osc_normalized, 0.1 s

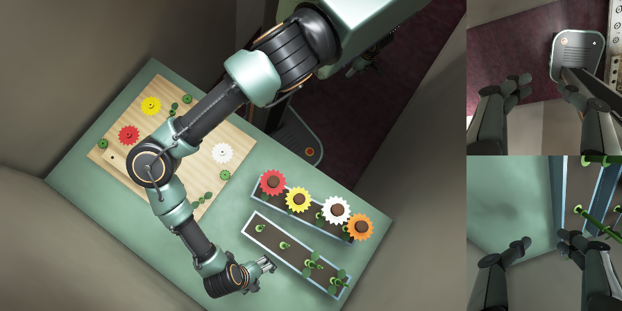R 396 -492 139, 31 35 -89, -20 93 30, 41, tips 0 -29 146, 12 28 147, -12 28 146. L 54 254 -12, 0 3 -100, 1 -100 -3, 39, tips 0 29 145, 12 -28 147, -12 -28 147. Base. Camera 274 -512 1168, -20 16 -97, 61 80 1

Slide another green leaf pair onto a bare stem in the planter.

[-0.042, -0.049, -0.055, -0.015, -0.004, -0.121, 0.35, 0.000, 0.000, 0.000, 0.000, 0.000, 0.000, 0.000, 0.000, 0.000, 0.000, 0.000, 0.000, 0.000, 0.000, 0.000, 0.37, 0.000, 0.000, 0.000, 0.000, 0.000, 0.000, 0.000, 0.000, 0.000, 0.000, 0.000, 0.000]
